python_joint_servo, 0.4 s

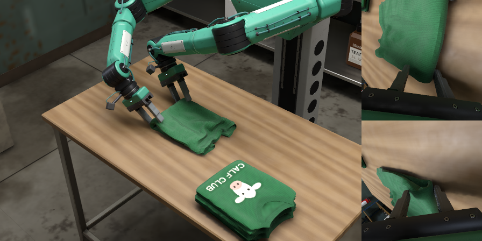R joints 68 28 -81 73 -68 69 -155, 634 -51 33, -24 61 -76, 7 -77 -64, 50. L joints 87 -14 -117 78 87 -105 94, 485 -68 33, 10 64 -76, 7 -77 -64, 50. Torso joints 625. Base. Camera 1565 1125 1177, -53 -59 -61, -72 69 -5
right.servo_j([1.181, 0.489, -1.422, 1.275, -1.193, 1.200, -2.700])
right.gripper.move(0.050)
left.servo_j([1.512, -0.248, -2.034, 1.356, 1.526, -1.824, 1.649])
left.gripper.move(0.050)
torso.move(0.625)
base.move(0.000, 0.000, 0.000)

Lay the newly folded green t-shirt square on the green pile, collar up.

right.servo_j([1.174, 0.494, -1.421, 1.274, -1.196, 1.194, -2.712])
right.gripper.move(0.037)
left.servo_j([1.503, -0.257, -2.038, 1.340, 1.522, -1.823, 1.645])
left.gripper.move(0.038)
base.move(0.000, 0.000, 0.001)
